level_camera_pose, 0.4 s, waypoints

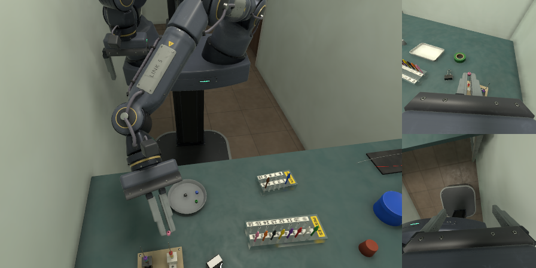R -207 413 663, 0 100 0, -100 0 -7, 110. L -68 471 212, 34 54 -77, -91 -2 -41, 7. Camera 599, 0 71 70, 100 0 0
R448603416500600500400500493110 L483618303534554423409498459007

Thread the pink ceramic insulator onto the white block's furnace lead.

R449603416500600500400500493110 L483618301534551421408500461004
